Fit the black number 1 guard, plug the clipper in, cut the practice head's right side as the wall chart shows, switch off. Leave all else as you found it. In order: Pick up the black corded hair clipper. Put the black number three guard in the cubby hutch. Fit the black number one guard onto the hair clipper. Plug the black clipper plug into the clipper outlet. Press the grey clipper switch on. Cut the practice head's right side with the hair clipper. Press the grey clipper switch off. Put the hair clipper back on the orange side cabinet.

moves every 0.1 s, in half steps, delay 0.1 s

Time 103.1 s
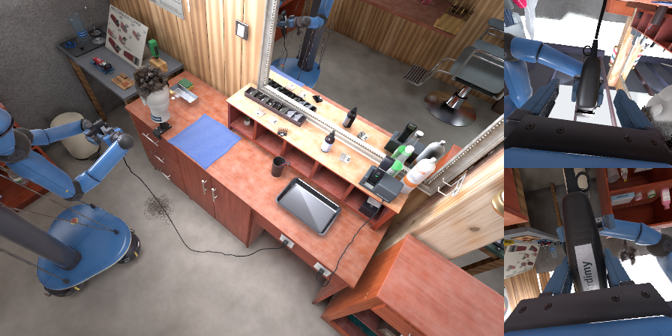C556 R325784489427539556439499421052e315785401 L320799490574469440561495579094e233779470

hold
R499496498
R499496498501500502500 L500500500
hold
hold
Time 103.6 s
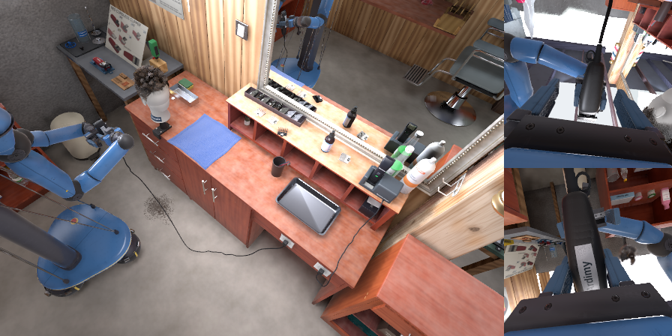C556 R325784489427539556439499421052e315785401 L320799489573467441561495579094e233779470

hold
hold
hold
hold
hold
hold
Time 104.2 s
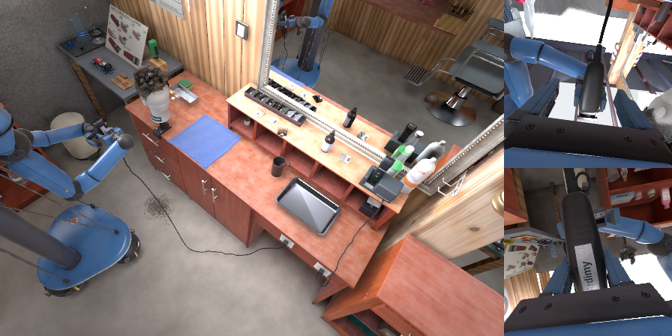C556 R325784489427539556439499421052e314785401 L320799489573468440562495579094e233779470

L517490483
L538480467
L549476458
L547478460
L529484466
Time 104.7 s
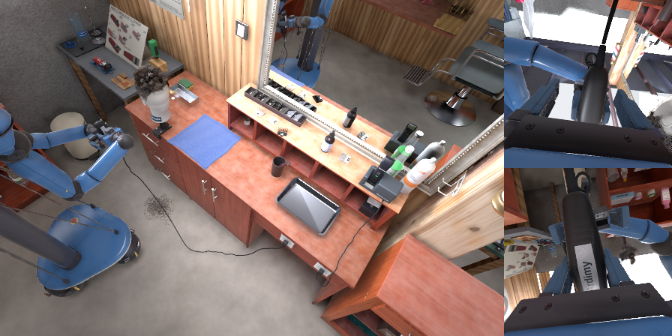C556 R325784489427539556439499421052e315785401 L329795481573468440562495579094e235779466

L507490477
R500498500 L493496482
L487498484
L490498488
hold
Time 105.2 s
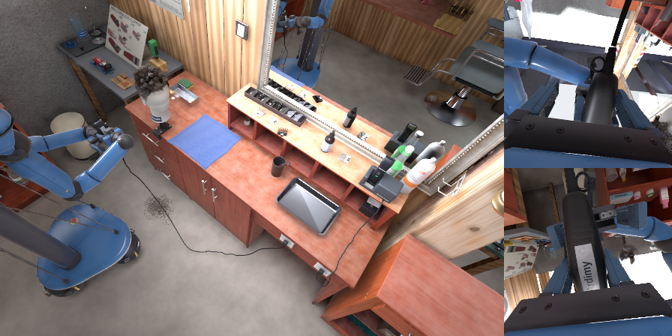C556 R324784488426539555440498420052e314785401 L330794477574468441561496579094e233781462

R505498503503500497500
hold
hold
L499502511
L498506530
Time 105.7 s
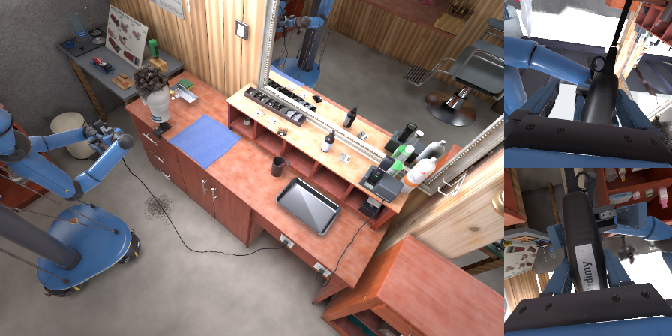C556 R324784488426539555440498420052e314785401 L330794477574468441561496579094e232781462

L473516547
L444526555500500500500
L424536558499492506500
L417544559502484512500
L414548559500476516500
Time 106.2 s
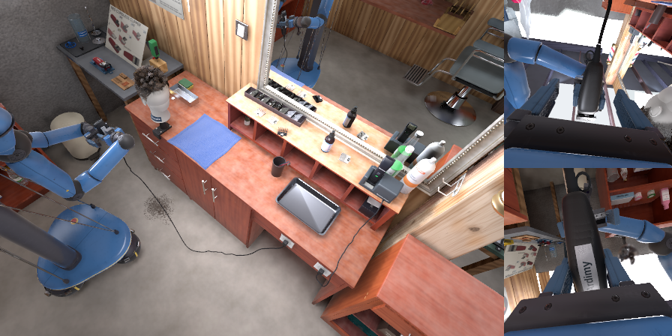C556 R325784489426539556440499420052e315785402 L317801491577470444558497581094e232779468

L412548560499470518500
L411550561498464522500
L411552561496462524500
L411550558496460524500
L415546558498462522500
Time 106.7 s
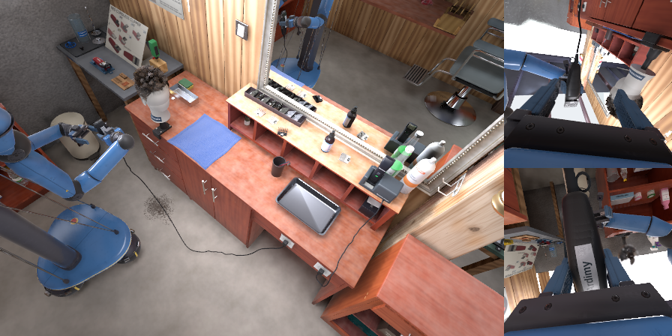C556 R325784489426539556440499420052e315785402 L291816510596488475526509596094e215784457

L431536545497468518500
L449524533497476512500
L474512518498486507500
L492504506
hold
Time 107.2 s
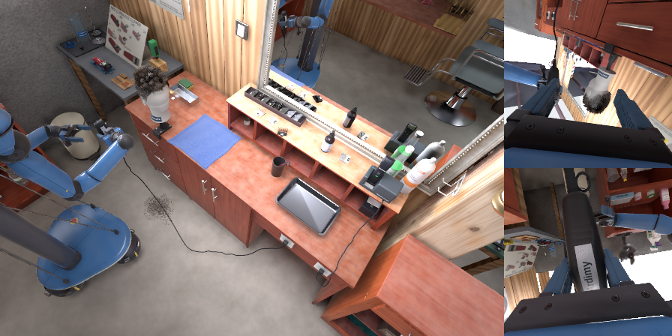C556 R325784489426539556440499420052e315785402 L279822517600498493507513599094e212785452

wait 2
B500499500
B500496500
B500492500
B499488500
B499485500
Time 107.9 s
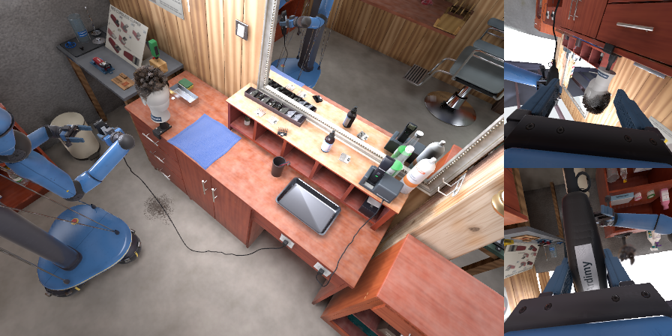C556 R326784488427539555440500420052e316785401 L280822517600498493507513599094e214785451

B499483500
B499480501
B499477501
B499474500
B499471500
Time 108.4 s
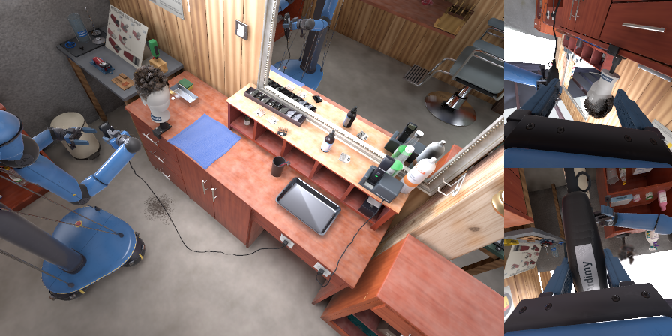C556 R335784483426539555440499420052e325785396 L289822512600498493507513599094e222785446

B498468501
B498466501
B498463500
B499460500
B498458501
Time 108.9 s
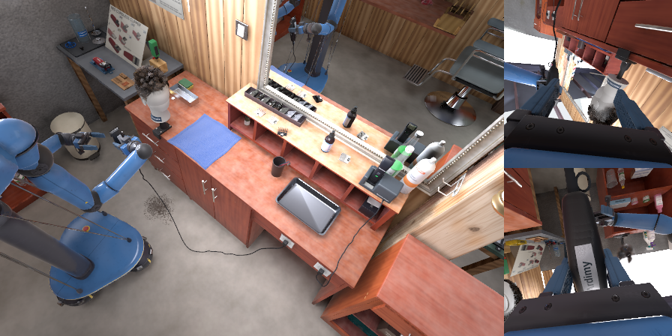C556 R352784473426539555440500420052e345785385 L306822502600498493507513599094e242785435

B498456501
B498453501
B498451500
B497449500
B497447501
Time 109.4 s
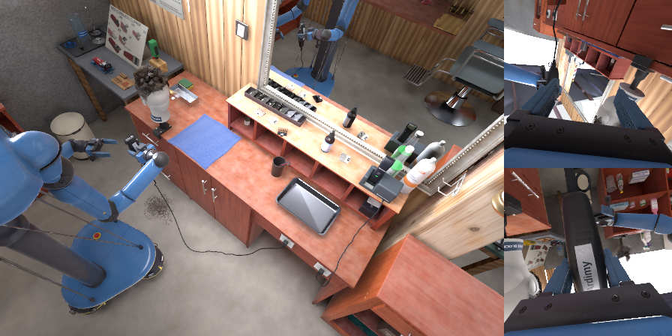C556 R372784462426539555440499420052e362785375 L326822491600498494507513599094e260785425

B498446501
B498444501
B497442501
B497441501
B497440501
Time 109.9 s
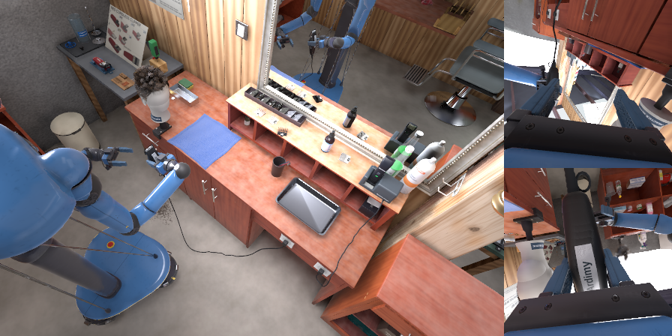C556 R398784448426539555440499420052e389785361 L352822476600498494506513599094e286785410

B497439501
B497438501
B497437501
B497436501
B497436501
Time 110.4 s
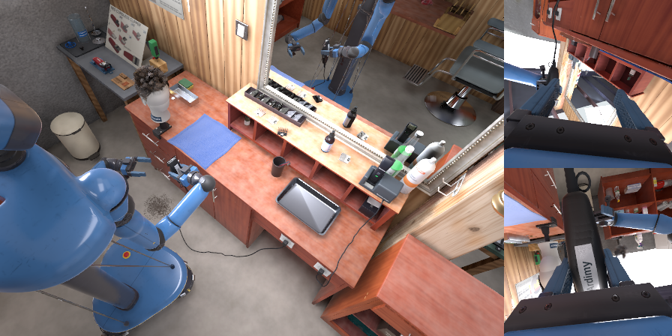C556 R428784432426539555441499420052e419785344 L382822460600498494506513599094e316785393

B497436500
B497436501
B497436501
B497435501
B497435501
